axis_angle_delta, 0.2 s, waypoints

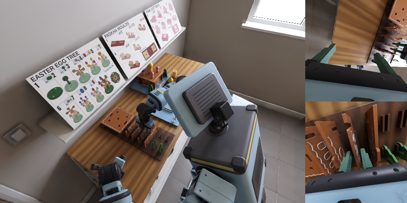R 516 19 922, 1 1 -100, -100 0 -1, 26. L 463 343 1039, 26 -31 -91, 5 -94 33, 110. Base. Camera 154 500 1858, 36 -57 -74, -86 -51 -1

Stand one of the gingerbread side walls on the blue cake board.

right position: 0.1 0.0 0.0; gripper: 0.6
left position: 0.0 0.0 0.0
